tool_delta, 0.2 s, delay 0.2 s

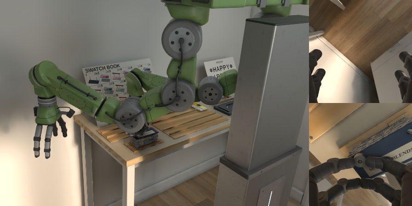R -58 657 1191, 1 100 -7, 99 0 12, 13, tips 18 -15 131, 18 15 131, -18 6 130, -18 -6 130. L -338 567 946, 0 100 0, -13 0 -99, 126, tips 18 72 147, 18 -72 147, -18 -71 147, -18 71 147. Base. Camera 711, 2 39 92, 100 -4 0

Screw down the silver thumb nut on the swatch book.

R507486500506500595487t500509495i500487493m500489494r500511494 L500500500t500500500i500500500m500500500r500500500 B500500500
